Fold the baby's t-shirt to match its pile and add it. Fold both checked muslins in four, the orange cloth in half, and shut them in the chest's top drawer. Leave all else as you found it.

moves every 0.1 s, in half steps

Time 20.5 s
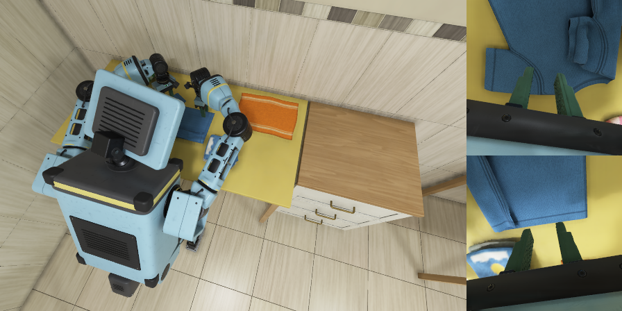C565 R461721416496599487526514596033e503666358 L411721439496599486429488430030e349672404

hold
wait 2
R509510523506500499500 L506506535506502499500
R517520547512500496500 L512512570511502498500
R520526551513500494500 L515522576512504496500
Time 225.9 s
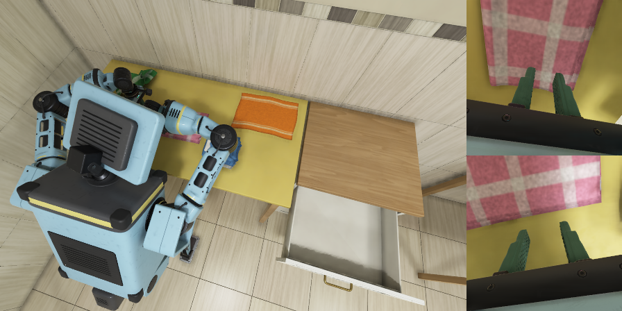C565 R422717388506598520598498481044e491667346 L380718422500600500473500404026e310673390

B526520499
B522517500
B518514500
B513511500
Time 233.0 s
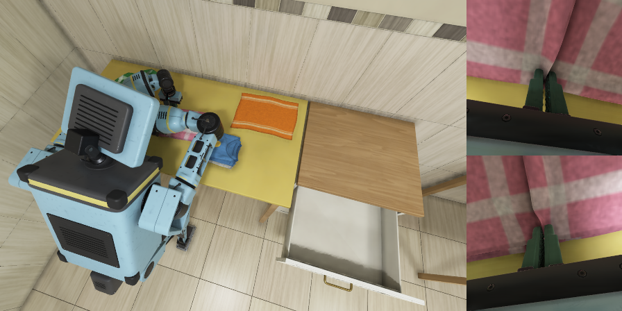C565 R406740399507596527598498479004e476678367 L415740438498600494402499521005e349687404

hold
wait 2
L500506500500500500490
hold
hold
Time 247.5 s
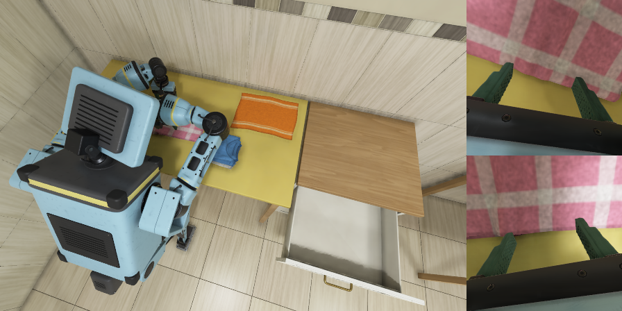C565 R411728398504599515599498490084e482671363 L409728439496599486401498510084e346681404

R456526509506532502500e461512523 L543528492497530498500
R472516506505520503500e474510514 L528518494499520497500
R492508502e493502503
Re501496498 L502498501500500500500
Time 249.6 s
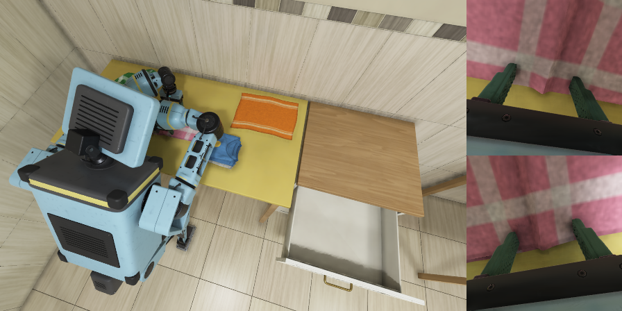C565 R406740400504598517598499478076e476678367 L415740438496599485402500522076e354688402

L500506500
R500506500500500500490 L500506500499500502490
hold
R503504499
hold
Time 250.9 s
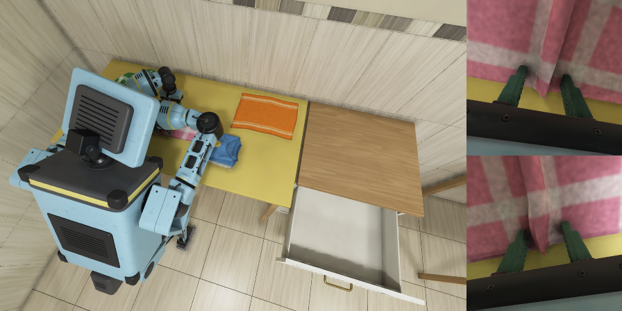C565 R405740400505598517598499478047e476678367 L415740438496599485402500522048e354688402

R502506501500500500492 L500506500500500500492
hold
hold
hold
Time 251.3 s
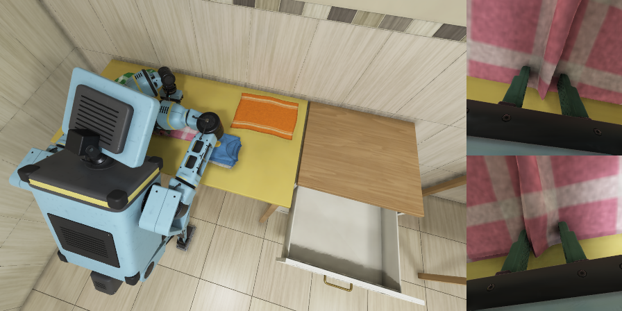C565 R405740400504598518598500478040e476678367 L415740438496599485402500522040e354688402

R503504499498500499490 L500506500499500502490
hold
hold
hold
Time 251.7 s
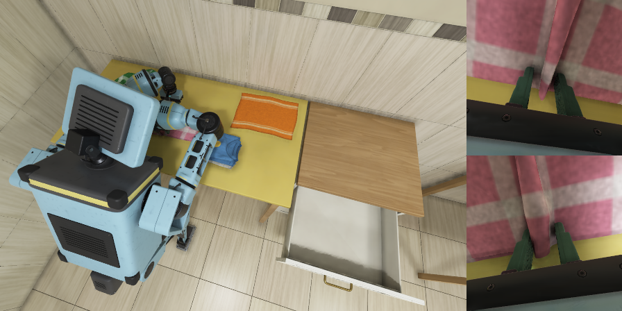C565 R406740400504598517598499478030e476678367 L415740438496599485402499522030e355688402

R500506500500500500492 L499506502500500500491
hold
hold
hold
R500504500498500499491 L500506500499500502492
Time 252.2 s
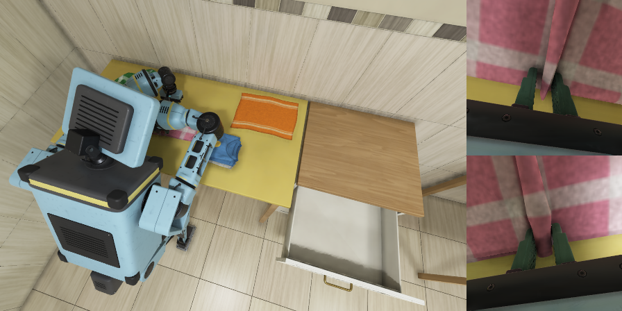C565 R406740400504598517598499478022e476678367 L415740438496599485403500522021e354688402

hold
hold
L497506501
R500506500500500500493 L497506501500500500493
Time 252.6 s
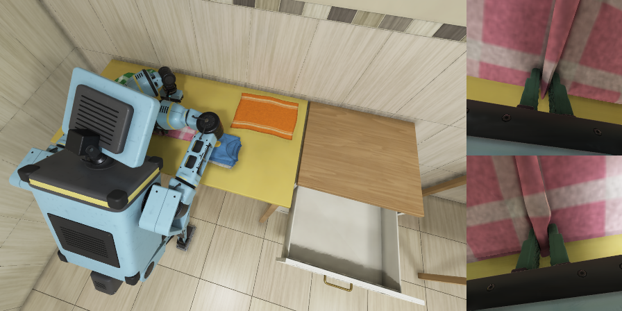C565 R406740400505598517598499478014e476678367 L415740438496599485403499522014e355688401

R500506500500500500493 L497506501500500500493
L500506500
hold
hold
R500504500499500502490 L500506500500500500490
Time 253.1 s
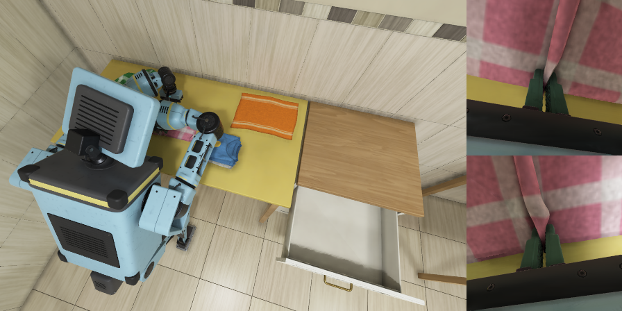C565 R406740400505598517598499478006e476678367 L415740438496599485403499522006e354688402

hold
hold
hold
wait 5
R500482500 L502482501
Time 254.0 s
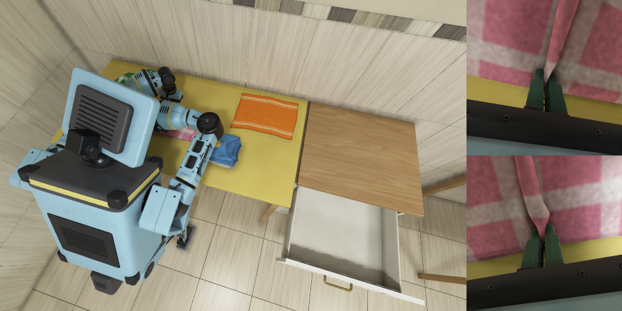C565 R406740400504598517598499478005e476678367 L415740438496599485403499522004e354688402

R500460500 L502460501
R500448500 L500446500e507466497
R499446497 L498446499e509464497
R500444500 L499446502
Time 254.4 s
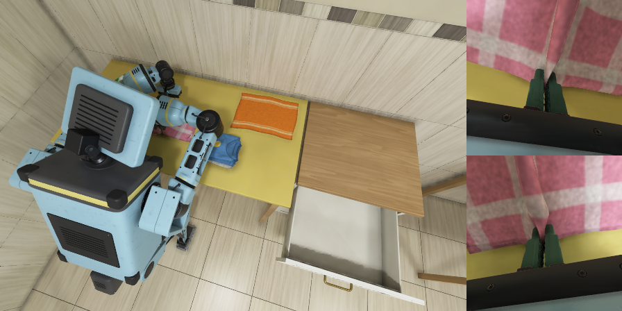C565 R406730400504598517598500479005e476672366 L415729438496599485403499522004e355682401

R500448500 L500450500
R500448500 L500448500499498502500
R501446498 L500444500
R502444497500496500500 L497444501500496500500
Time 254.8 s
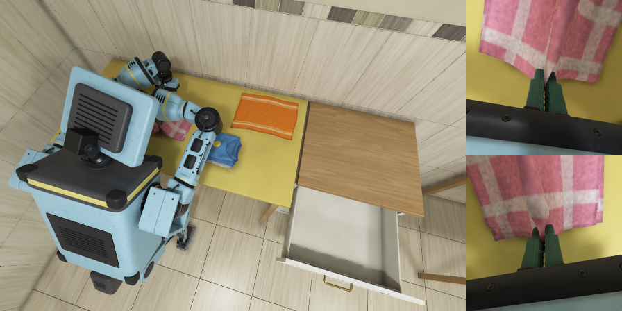C565 R406718400504598517598500479005e476666365 L415718438496599485402499521004e358676399

R504444498498494499500 L494444501500492500500
R504448498498492499500 L493450500500490500500
R506454494500488500500 L491454499500490500500
R512458493500482500500 L488458497500484500500
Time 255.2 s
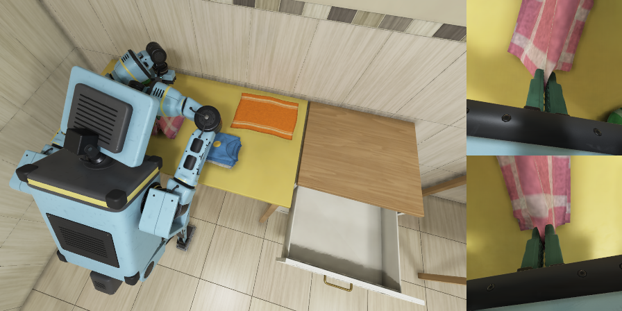C565 R407707399503598517599499485005e476661363 L413706438497599485401499515004e358670398

R517460489500478500500 L484460495502478501500
R519464489500472500500 L481464492502472501500e467476510
R523468486500468500500 L479468489500468500500
R525476487498468499500 L478474486497466501500
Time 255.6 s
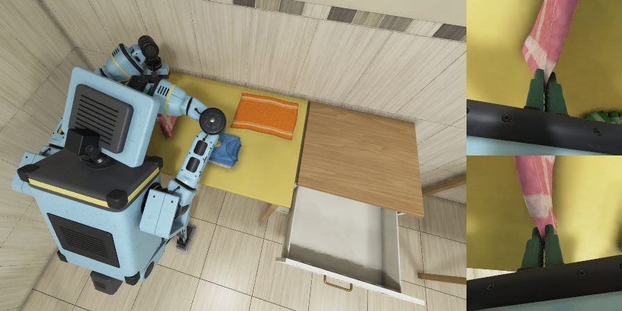C565 R411699397499598518600499506005e482660359 L409698436500599485400499495004e350666400

R523480491498468499500 L480478487499468502500
R522486493500470500500 L483484486500470500500
R523486494500470500500 L483488486500470500500
R522488495500470500500 L482490484500470500500
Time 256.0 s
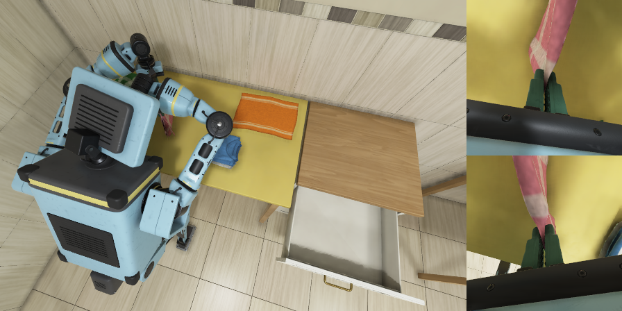C565 R416695395496598517596499529005e487661357 L405694433503599485404499472004e341665402

R519490496500472500500 L484490485500470500500
R521492497498472499500 L484490485500470500500e462492504
R520492499498470499500 L485492483500470500500e465490503
R519492500500470500500 L484494480499470502500e466490502
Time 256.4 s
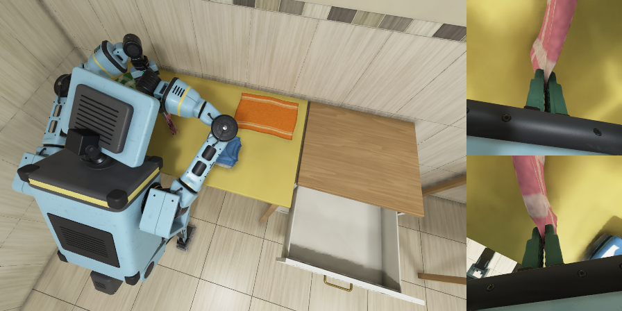C565 R421693395492598515587499549005e491663355 L402692429507599487413500451004e333663403

R519494500500472500500 L484494480499470502500e466496502
R518496502500472500500 L484494480500470500500e467496503
R517496504500470500500 L483498479500472500500
R514496504500470500500 L483498479500470500500
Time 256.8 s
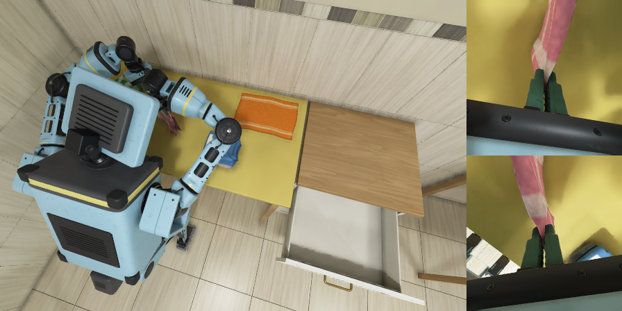C565 R425692395489598514574499567005e494665353 L398691424510599488426500433004e325662404

R512496503498472499500 L485496479498470499500
R513496506498472499500 L485496479497470501500
R512498508500470500500 L484498477499470502500
R512498508500470500500e504502498 L485498476500470500500
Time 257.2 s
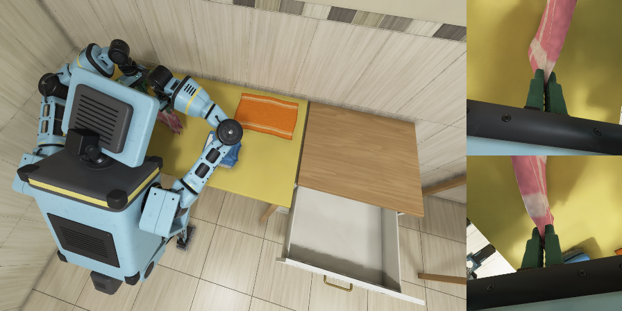C565 R427691397486598511557499582005e495667353 L395690419512599490443499418004e319662403

R510498507500472500500 L487498475500472500500
R509498508501472498500 L487498475499472502500
R509500508500470500500e499496497 L489500474499470502500e477484492
R506498509500470500500e499486494 L489500474500470500500e475484491
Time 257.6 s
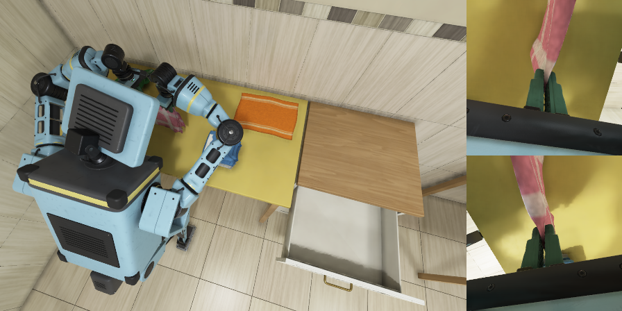C565 R429691398484598507538499593005e495667353 L393690414514599493462499408004e313659402

R506498509500474500500e499492497 L490500475500472500500
R504498505501484498500 L493500486499482502500
hold
hold
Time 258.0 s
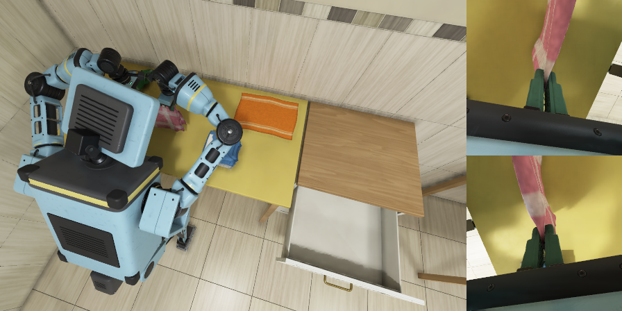C565 R429690400483598506525499597005e494666353 L392690410515599495475499403004e310658401

hold
hold
hold
hold
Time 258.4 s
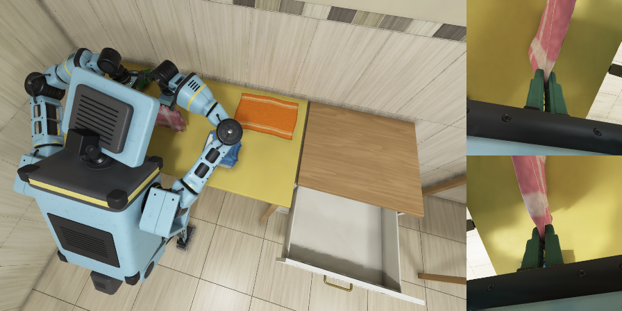C565 R429690400483598506525499597005e494666353 L392690410515599495475499403004e311658401

hold
hold
hold
hold
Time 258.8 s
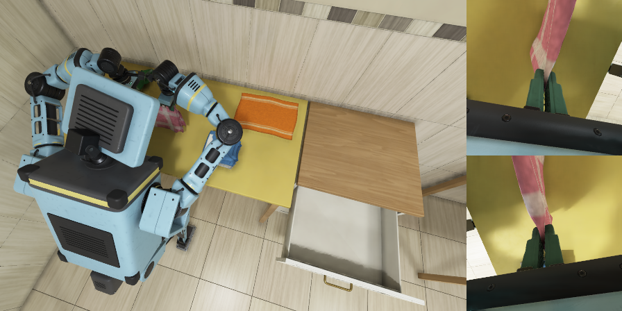C565 R429690400483598506525499597005e494666353 L392690410515599495475499403004e311658401

hold
hold
hold
hold
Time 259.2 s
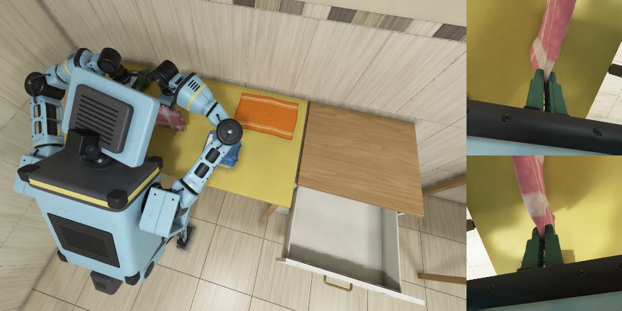C565 R429690400483598506525499597005e494666353 L392690410515599495475499403004e311658401

hold
hold
hold
hold
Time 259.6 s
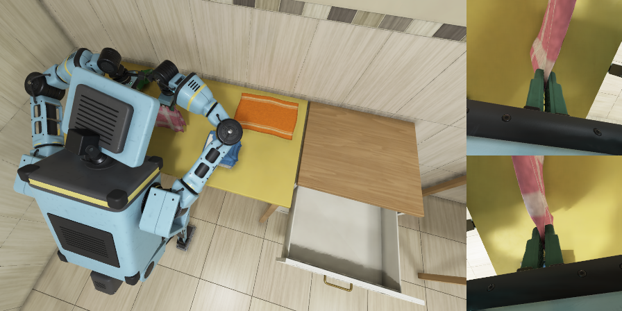C565 R429690400483598506525499597005e494666353 L392690410515599495475499403004e311658401

hold
hold
hold
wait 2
B499499500
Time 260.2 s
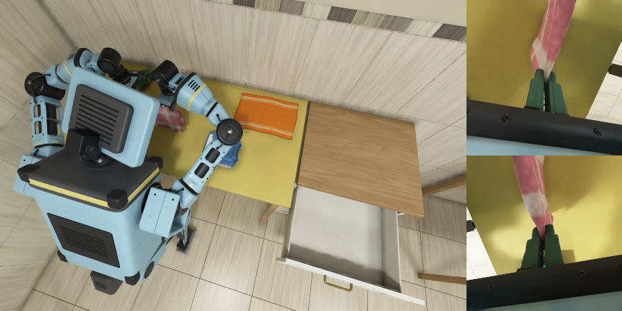C565 R429690400483598506525499597005e494666353 L392690410515599495475499403004e311658401

B496497500
R503500499 B490493500
B484488500
B478482500
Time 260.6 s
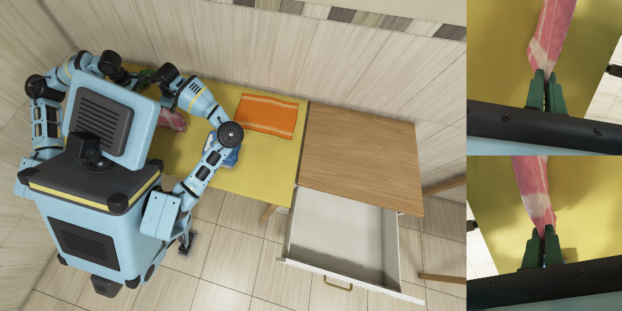C565 R431691396483598505525499597005e496666348 L393690406515599495475499403004e312658397

B473478500
B468475500
B463472500
B460469500
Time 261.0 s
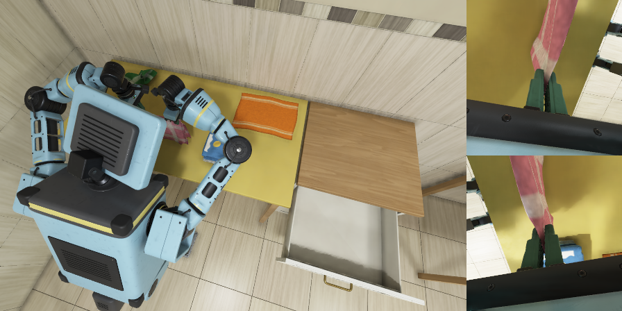C565 R438691379483598505525499597005e503666332 L400690390515599495475499403004e319658380

B457466500
B455465500
B454464500
B454463500
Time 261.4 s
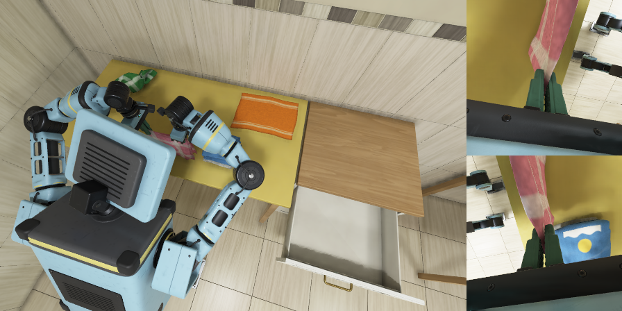C565 R447690356483598506525499597005e513666309 L410690366515599495475499403004e329658357

B453463500
B454465500
B456466500
B459468500
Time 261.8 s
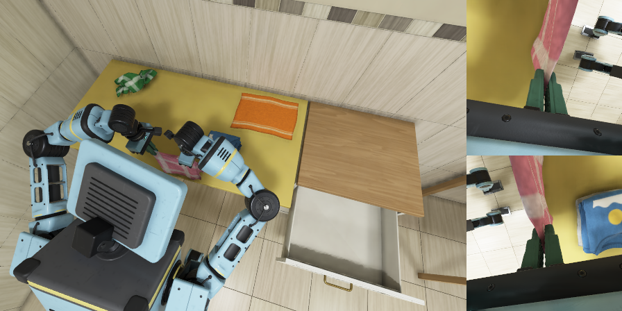C565 R457690332483598506525499597005e522666285 L420690342515599495475499403004e338658334

B462470500
B466473500
B470477500
B475481501
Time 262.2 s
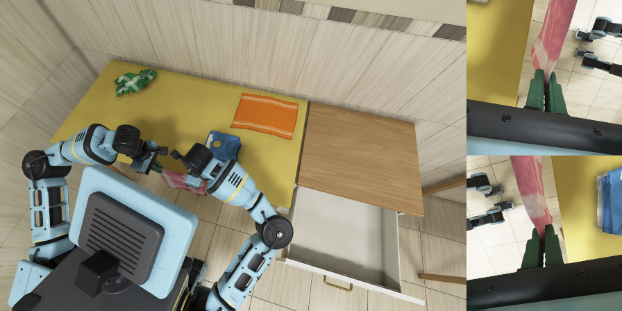C565 R465690314483598506525499597005e530666267 L427690324515599495475499403004e346658316

B481485501
B487489500
B493494499
hold
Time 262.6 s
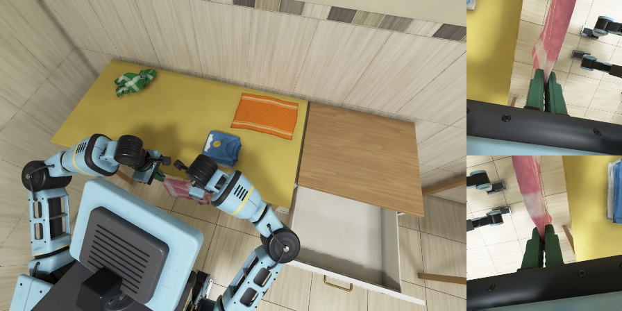C565 R468690306483598506525499597005e533666260 L431690317515599495475499403004e349658308

B500499500
B500497501
B500495500
B499493500
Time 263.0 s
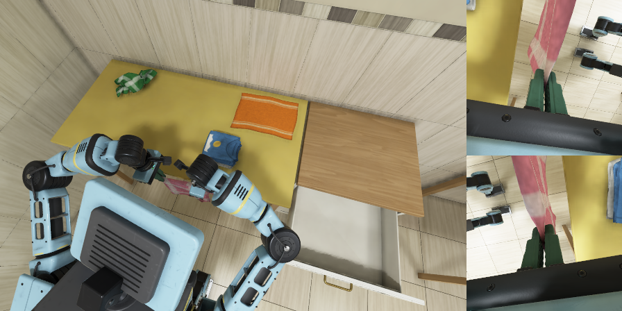C565 R469690307483598506525499597005e534666260 L431690317515599495475499403004e350658308

B499491500
B500490500
B500489500
B500487500
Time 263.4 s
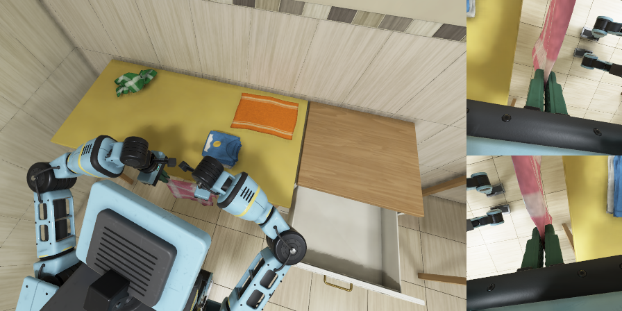C565 R473690305483598506525499597005e538666259 L435690316515599495475499403004e354658307

B500485500
B500484500
B500482500
B500480500
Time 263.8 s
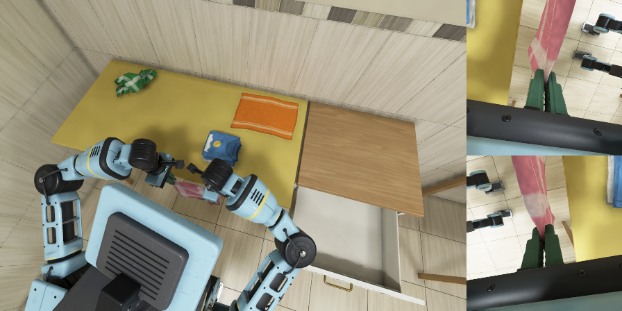C565 R480690303483598506525499597005e545666257 L442690314515599495475499403004e361658305

B500479500
B500478499
B500477499
B500475500
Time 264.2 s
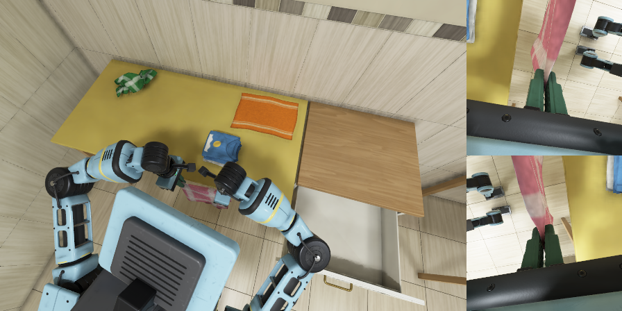C565 R489690301483598506525499597005e554666254 L452690311515599495474499403004e371658302

B500474500
B500473500
B500471500
B500470500
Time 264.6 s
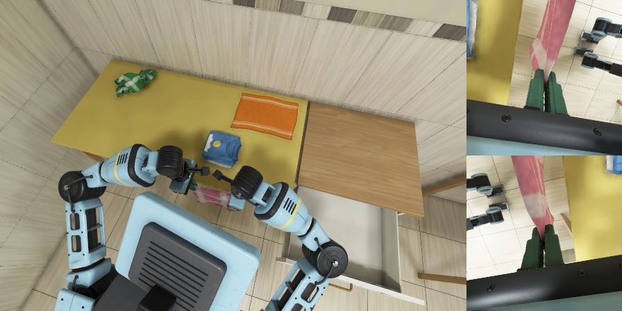C565 R501690297483598506525499597005e566666251 L463690308515599495474499403004e382658299

B500469500
B500468500
B500467500
B499466499
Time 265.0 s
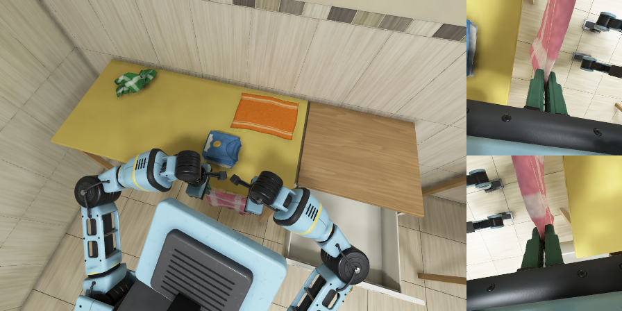C565 R515690294483598506525499597005e580666247 L477690304515599495474499403004e396658295

B499464500
B500464500
B500464500
B500463499
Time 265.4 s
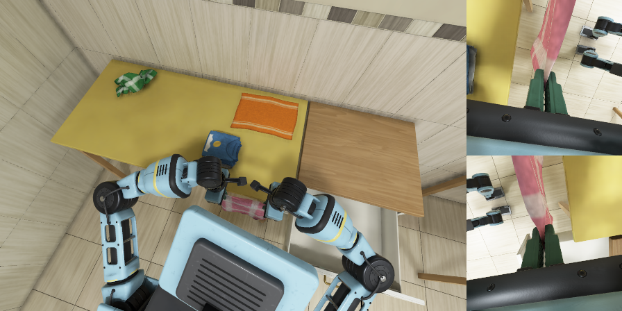C565 R530690289483598506525499597005e595666242 L492690300515599495474499403004e411658291

B500462500
B500461500
B500461500
B500461500
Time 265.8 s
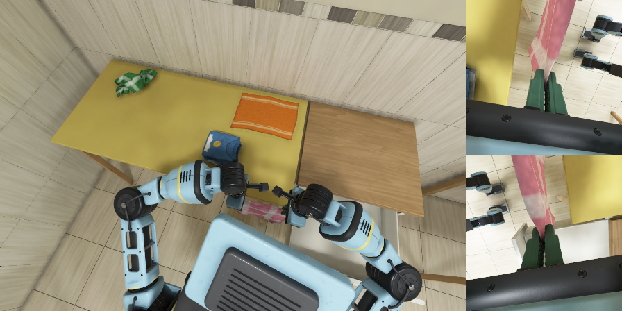C565 R546690284483598506525499597005e611666238 L509690295515599495474499403004e428658286

B500460500
B500460499
B500460499
B500459500
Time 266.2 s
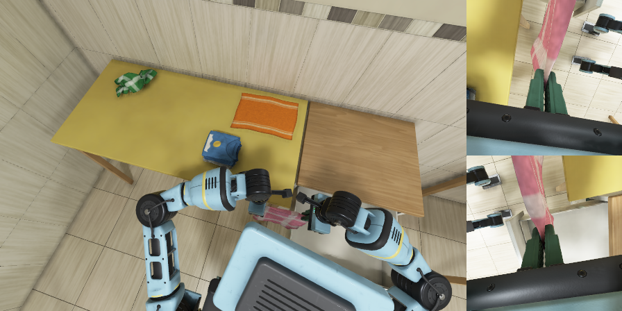C565 R564690280483598506526499597005e629666233 L526690290515599495474499403004e445658282

B500460500
B500459500
B500459500
B500460500
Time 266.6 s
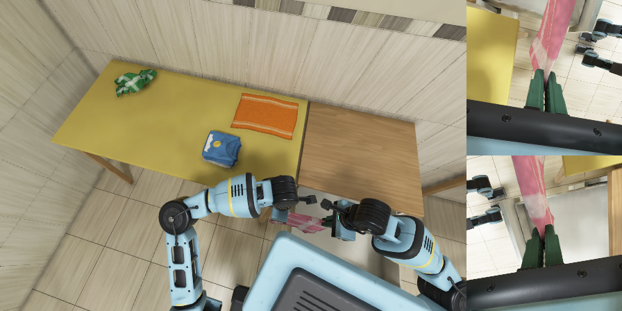C565 R581690275483598506526499597005e646666228 L543690285515599495474499403004e462658277

B500460499
B500460499
B500461500
B500461500
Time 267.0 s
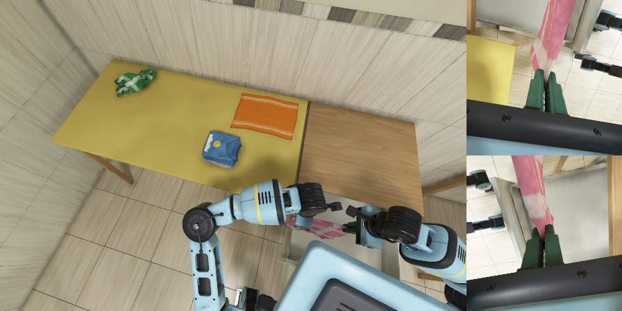C565 R598690270483598506526499597005e663666223 L561690281515599495474499403004e479658272

B499461500
B499462500
B500463500
B500464500
